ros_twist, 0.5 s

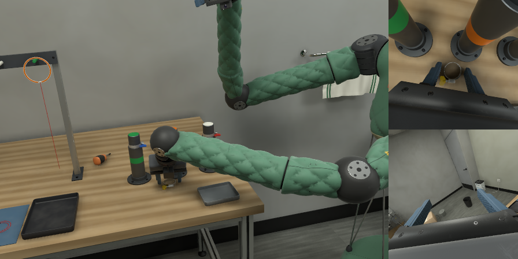R 774 -135 567, 56 83 -7, 80 -56 -19, 110. L 957 -166 18, -13 -48 -87, -97 26 0, 55. Camera 1218 856 609, -31 -88 -37, -93 35 -6

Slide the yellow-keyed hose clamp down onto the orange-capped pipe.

right_twist: {linear: {x: 0.000, y: 0.000, z: 0.000}, angular: {x: 0.00, y: 0.00, z: 0.00}}
right_gripper: {position: 0.110}
left_twist: {linear: {x: -0.001, y: 0.000, z: -0.001}, angular: {x: 0.00, y: 0.00, z: 0.00}}
left_gripper: {position: 0.047}
